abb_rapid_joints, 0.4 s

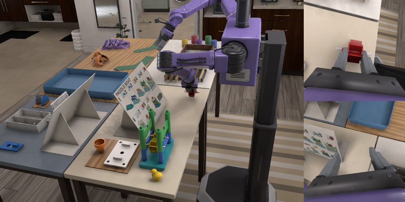R joints 143 53 39 118 83 49 19, 550 -196 323, 52 25 -82, 44 -90 0, 80. L joints 90 9 55 109 52 28 23, 326 -130 68, 0 -58 -82, -100 -2 1, 37. Torso joints 838. Base. Camera -4 1512 963, 30 -81 -50, -95 -30 -7
T_ROB_R: MoveAbsJ [143.2,53.2,38.8,117.6,83.3,48.8,18.6], vmax, fine, tool0;
T_ROB_R: g_MoveTo 79.8;
T_ROB_L: MoveAbsJ [90.4,9.0,55.3,108.7,51.6,27.7,22.6], vmax, fine, tool0;
T_ROB_L: g_MoveTo 36.9;
Set_torso [838.3];
Set_base [0.0,0.0,0.0];

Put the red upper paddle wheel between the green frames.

T_ROB_L: MoveAbsJ [101.7,13.4,66.9,121.8,49.1,46.6,38.2], vmax, fine, tool0;
T_ROB_L: g_MoveTo 27.0;
Set_base [-0.1,0.0,0.0];
